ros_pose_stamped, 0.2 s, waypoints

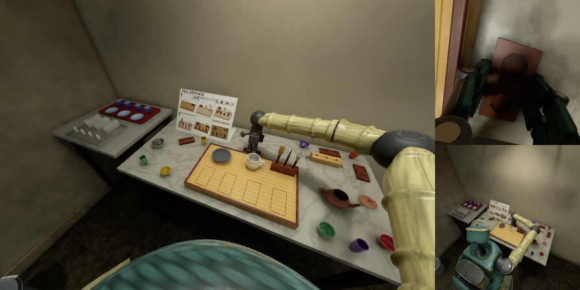R 807 77 21, 0 0 -100, 100 -1 0, 54. Base. Camera 128 31 655, 69 28 -67, 38 -93 0
pose: {position: {x: 0.8074, y: 0.0768, z: 0.0206}, orientation: {x: 0.711, y: 0.703, z: 0.000, w: 0.002}}
gripper: {position: 0.0536}
base: {forward: 0.0000, left: 0.0000, turn_left: 0.000}

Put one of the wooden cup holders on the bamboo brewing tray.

pose: {position: {x: 0.8077, y: 0.0766, z: 0.0299}, orientation: {x: 0.711, y: 0.703, z: 0.001, w: 0.002}}
gripper: {position: 0.0450}
